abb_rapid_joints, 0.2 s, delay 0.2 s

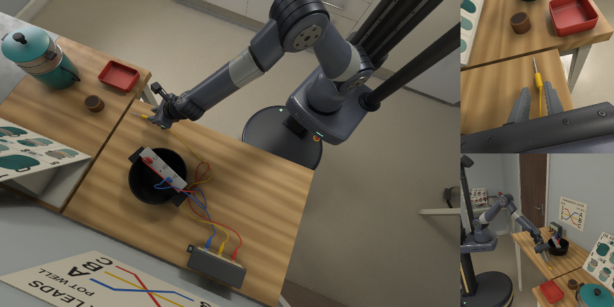R joints 31 56 72 -68 26 -89, 585 -420 57, 31 -66 -69, -91 -42 -1, 26. Torso joints 498. Base. Camera 696 -11 751, -27 -14 -95, -67 74 7
MoveAbsJ [31.0,55.8,72.3,-67.9,25.9,-89.3], vmax, fine, tool0;
g_MoveTo 25.6;
Set_torso [497.7];
Set_base [0.0,0.0,0.0];

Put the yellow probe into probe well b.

MoveAbsJ [32.5,62.7,65.0,-67.2,25.7,-90.8], vmax, fine, tool0;
Set_base [0.1,0.0,0.0];
